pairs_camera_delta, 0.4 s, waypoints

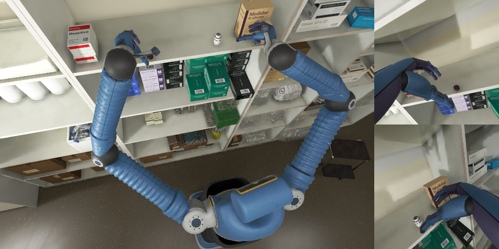R 245 -377 831, -64 -36 68, 69 -67 28, 69, tips 15 -3 143, 24 81 142, 6 81 142, -8 31 71. L -178 -278 764, 19 -7 98, 46 89 -2, 70, tips 15 4 146, 24 -81 142, 6 -81 142, -8 -31 71. Camera 2400, 2 -45 -89

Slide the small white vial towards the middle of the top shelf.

R: position x=-54 y=-10 z=+60 rotation rx=+2.3 ry=+1.3 rz=+1.5 grip=-7 thumb thumb_x=+0 thumb_y=+4 thumb_z=+0 index index_x=+0 index_y=-3 index_z=+0 middle middle_x=+0 middle_y=-2 middle_z=+0 ring ring_x=+0 ring_y=+0 ring_z=+0 | L: position x=+6 y=-34 z=+86 rotation rx=-10.3 ry=-10.6 rz=+8.1 grip=-9 thumb thumb_x=+0 thumb_y=-6 thumb_z=-3 index index_x=+0 index_y=+3 index_z=+0 middle middle_x=+0 middle_y=+2 middle_z=+0 ring ring_x=+0 ring_y=+0 ring_z=-1
